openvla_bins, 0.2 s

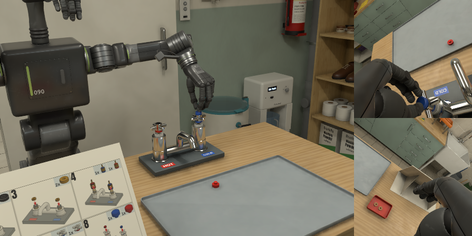R -280 -276 966, 3 94 34, 47 28 -84, 96, tips 15 -12 123, 21 106 124, 4 106 125, -13 107 122, -28 104 102. L 71 -40 1208, 4 94 34, -67 -23 71, 6, tips 15 -37 125, 24 -58 125, 6 -57 125, -10 -40 66, -22 -39 60. Camera 1402, -4 -94 -34

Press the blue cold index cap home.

128 128 128 128 128 128 255 128 128 128 128 128 128 128 128 128 128 128 128 128 128 128 128 129 128 128 128 128 7 128 128 128 128 129 128 128 129 128 128 128 128 128 128 128
